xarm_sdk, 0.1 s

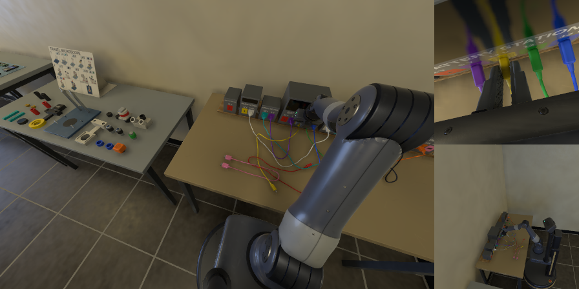R 669 -63 61, 51 0 -86, 1 -100 0, 12. Base. Camera 13 177 593, 58 19 -79, 31 -95 0
arm.set_servo_cartesian([669.4, -63.5, 61.1, 179.8, -30.3, 0.4])
arm.set_gripper_position(95)
base.move(0.0, 0.0, 0.0)

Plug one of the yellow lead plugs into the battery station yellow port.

arm.set_servo_cartesian([668.7, -63.6, 60.7, 179.7, -30.0, 0.4])
arm.set_gripper_position(200)
base.move(0.1, 0.0, 0.0)
